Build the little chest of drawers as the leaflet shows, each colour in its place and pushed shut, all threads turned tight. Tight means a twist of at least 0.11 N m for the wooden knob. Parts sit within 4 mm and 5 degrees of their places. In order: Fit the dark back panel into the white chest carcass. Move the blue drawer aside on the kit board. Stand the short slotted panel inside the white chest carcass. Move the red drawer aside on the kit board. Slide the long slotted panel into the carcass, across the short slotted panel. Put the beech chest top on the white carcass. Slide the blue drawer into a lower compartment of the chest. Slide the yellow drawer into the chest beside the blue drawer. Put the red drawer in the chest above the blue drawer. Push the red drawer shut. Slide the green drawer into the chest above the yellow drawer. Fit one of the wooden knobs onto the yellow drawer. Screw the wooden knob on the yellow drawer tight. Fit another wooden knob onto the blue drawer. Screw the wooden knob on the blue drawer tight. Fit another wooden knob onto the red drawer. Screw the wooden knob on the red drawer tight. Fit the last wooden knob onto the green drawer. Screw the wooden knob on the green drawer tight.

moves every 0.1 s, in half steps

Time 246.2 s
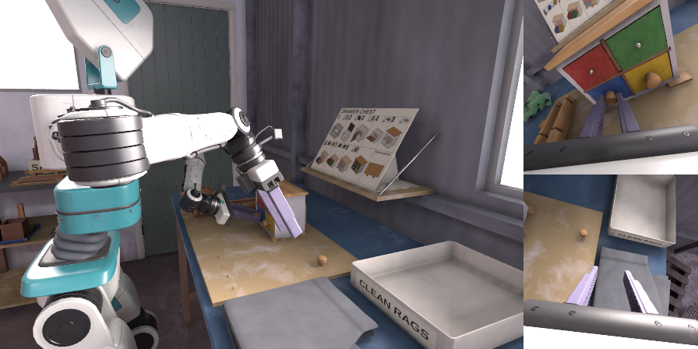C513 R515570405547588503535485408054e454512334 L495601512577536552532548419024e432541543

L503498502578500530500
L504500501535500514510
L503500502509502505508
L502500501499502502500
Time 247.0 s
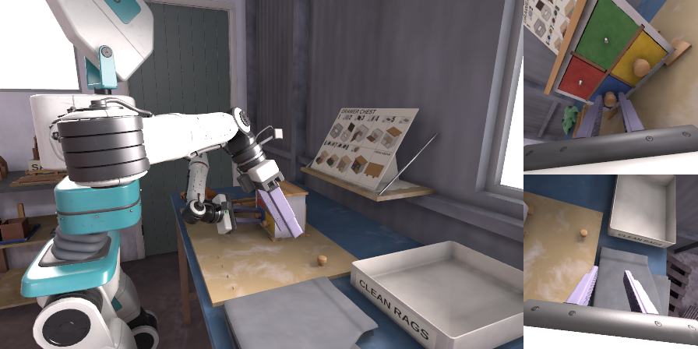C513 R516570405547588504536485408054e454512334 L495601512574531560526569433032e435541535

L501502498397500463500
L501500498392500459500
L501500496391500458500e413516605
L501500496392500459500
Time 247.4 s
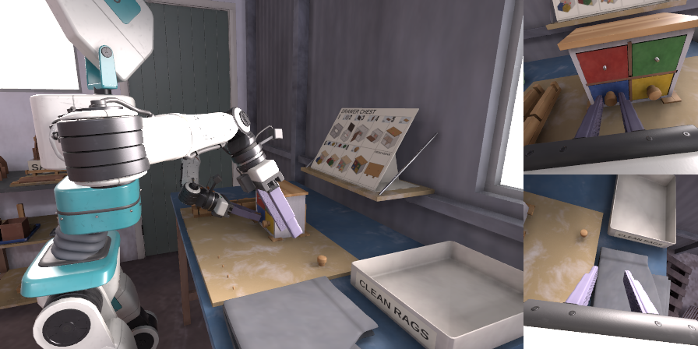C513 R515570405547588504536485408054e454512334 L495601512586542529536490407032e419543559

L502498497394500460500
L501498498397500460488e404536552
L498500499424502471500
L497502498467502487500
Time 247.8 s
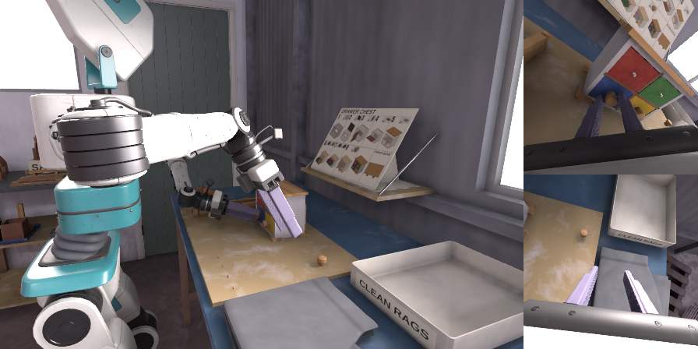C513 R515570405547588504536485408054e454512334 L495601512596529504525427436032e400550571

L500500497
hold
L502500501527500511500
L503502502569500526495e564468477
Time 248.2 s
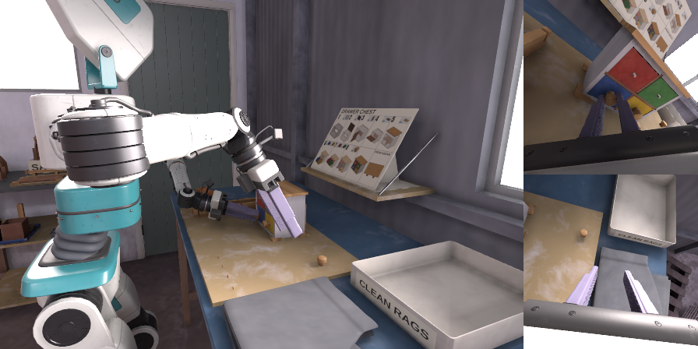C513 R515570405547588503536485408054e454512334 L495600511596529503525427436025e401549570

L503502502597500535500
L503502502609500540500
L502502504610500541500e603474411
L502502504610502541500
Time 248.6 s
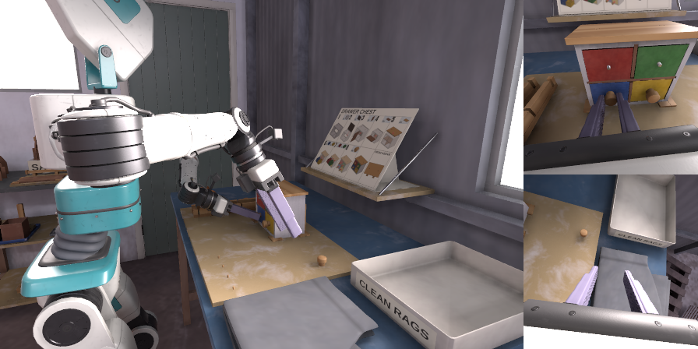C513 R515570405547588503536485408054e454512334 L495601512584542533536501407024e422543556

L502502504610502541500
L502500504610500541500
L502498501585500534500
L503500500542502518500
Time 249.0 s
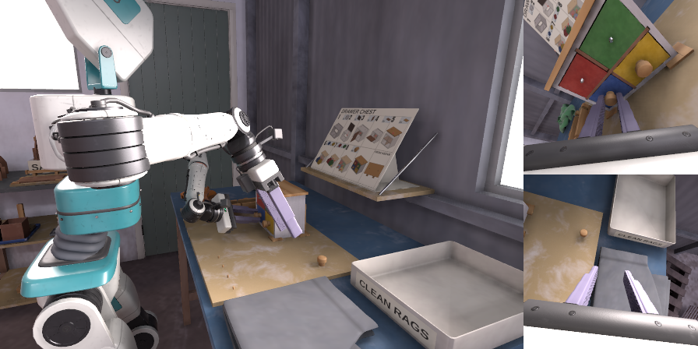C513 R515570405547588503536485408054e454512334 L495600512573528562525574438024e436542533

L502500501511502506510
L502500501500500500508
hold
L502500501496500499500
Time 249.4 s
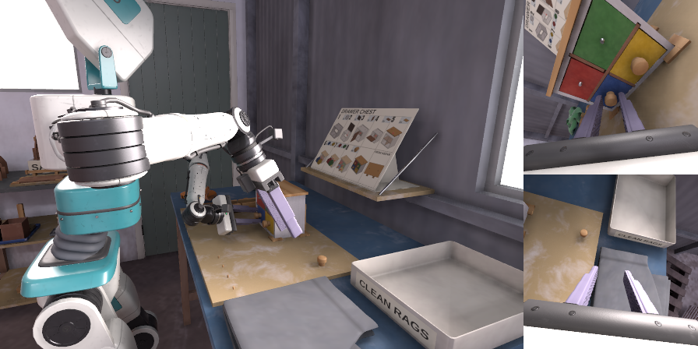C513 R515570405547588503536485408054e454512334 L495600512573526563523578441033e436542532

L500502500472500491500
L498502499430500473500
L500502500400500462500e450496609
L501502498391502460500
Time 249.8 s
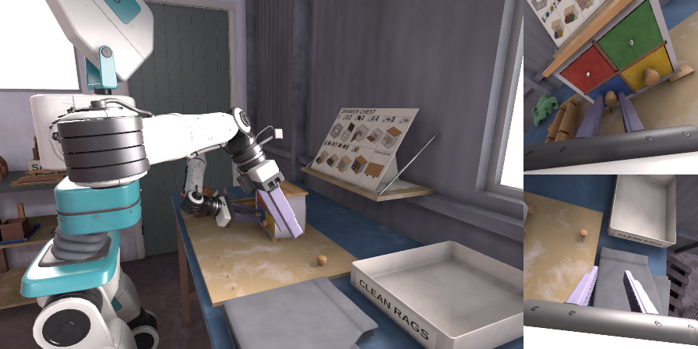C513 R516570405547588504536485408054e454512334 L495601512579539548533538414032e430541546

L501500496392500459500
L501500496392500459500
L502498497392500459500e400528576
L501498498395500459500
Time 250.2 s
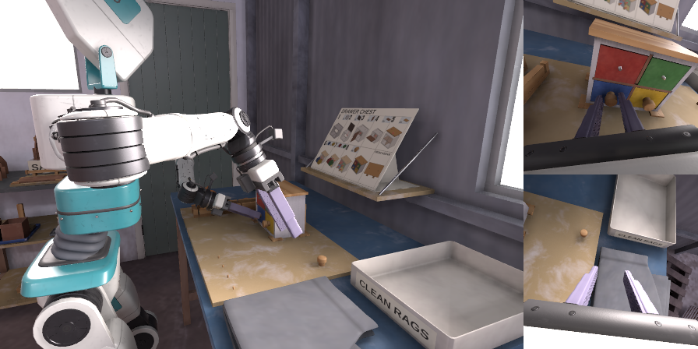C513 R515570405547588504536485408054e454512334 L495600512592537514532452418032e409546567

L500500497418502469488
L498502499460502486500
hold
L500502500498500499500
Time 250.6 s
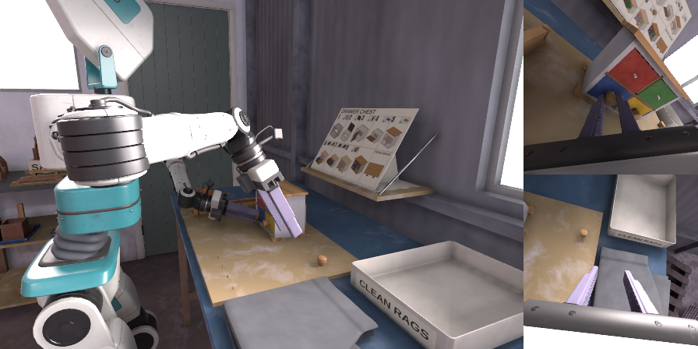C513 R515570405547588504536485408054e454512334 L495600511596527501522422442025e399551571

hold
L500500500500500500495
hold
hold
L502502501546498516500e543478488
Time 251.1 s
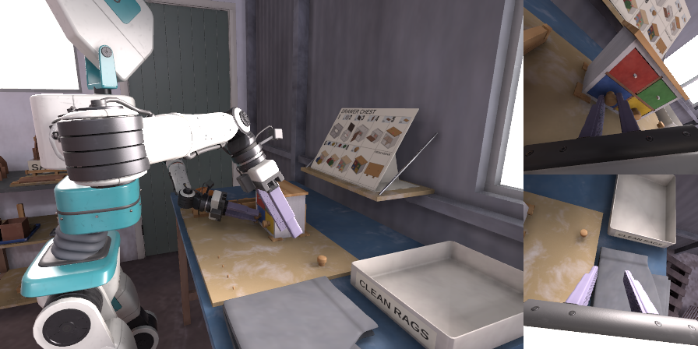C513 R515570405547588503536485408054e454512334 L495600511596528502523424439024e399551571

L503502502589498532500
L502502501604500539500e602460445
L502502504608502541500
L502502504610502541500
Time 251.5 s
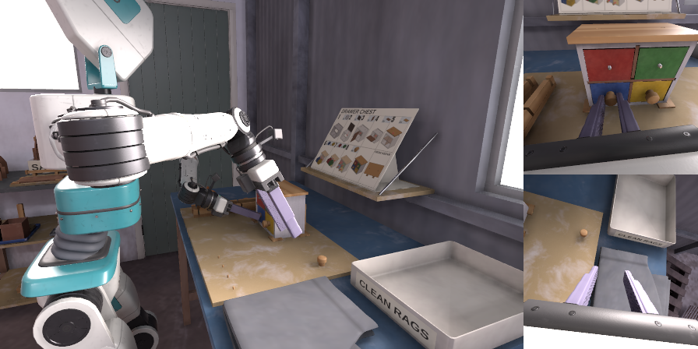C513 R515570405547588503536485408054e454512334 L495601512585542532536499407024e419543560

L502502504610500541500
L502502504610500541500
L502500504605502541500
L502498501569502529500
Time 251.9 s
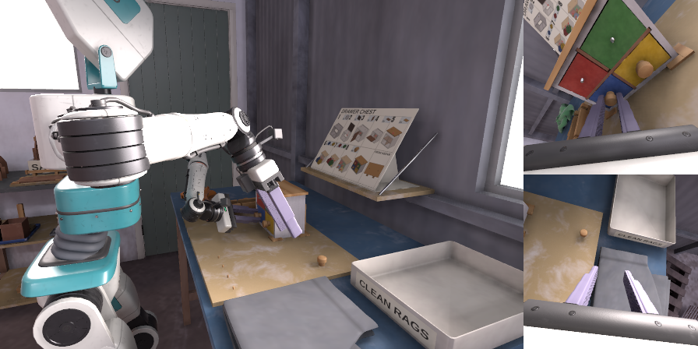C513 R515570405547588503536485408054e454512334 L495600512574530560527569433024e435542535

L502500501529502512510
L502500501506502502508
L502500501497500500500
L503500500496500499500
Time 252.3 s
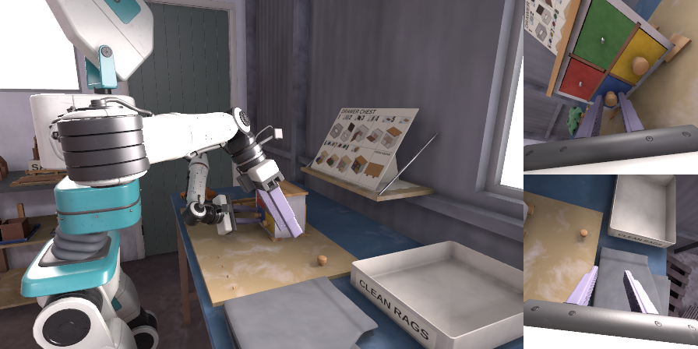C513 R515570405547588503536485408054e454512334 L495600512573527563523578441034e436542532

L501502498490500497500
L498504499455500483500e487492546
L498502499415500469500
L501500498396500461500
